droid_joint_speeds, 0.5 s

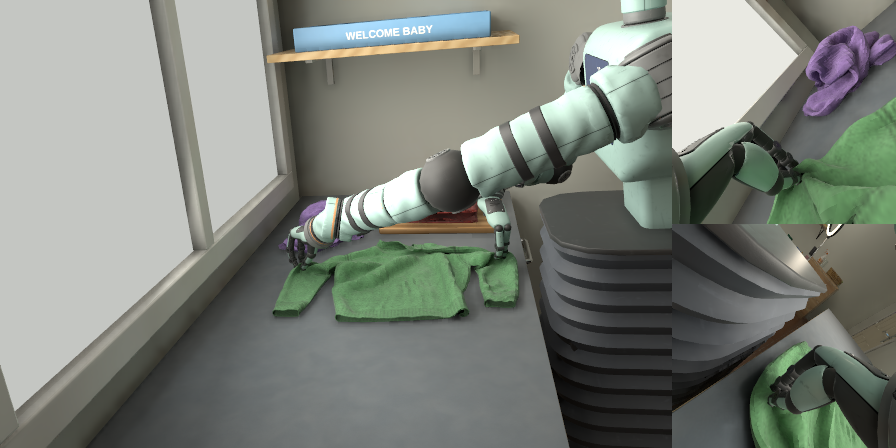R joints 14 34 -37 130 88 -98 -10, 256 -75 810, 0 0 -100, -16 99 0, 0, tips 12 30 105, 19 39 105, 6 40 106. L joints 72 15 -79 44 48 -14 40, 668 -40 810, 29 -21 -93, -75 56 -36, 0, tips 13 -27 105, 19 -39 105, 3 -38 105. Torso joints 251. Base. Camera 323 1092 1290, 21 -92 -32, -98 -19 -9

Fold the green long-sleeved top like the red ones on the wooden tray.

[-0.07, 0.13, 0.07, 0.04, 0.12, 0.00, -0.16, 1.00, 0.000, 0.000, 0.000, 0.000, 0.000, 0.000, 0.000, 0.000, 0.000, -0.12, -0.29, 0.45, -0.30, -0.54, 0.03, 0.06, 1.00, 0.000, 0.000, 0.000, 0.000, 0.000, 0.000, 0.000, 0.000, 0.000, 0.001, 0.000, 0.000, 0.000]
